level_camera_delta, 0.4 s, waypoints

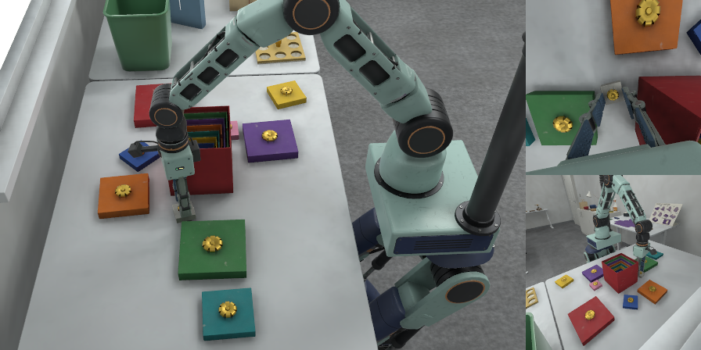R -188 1013 919, 0 100 1, -30 0 95, 41. Base. Camera 1857, 0 71 70, 100 0 0

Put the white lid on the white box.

R500500500499500500484 B500500500
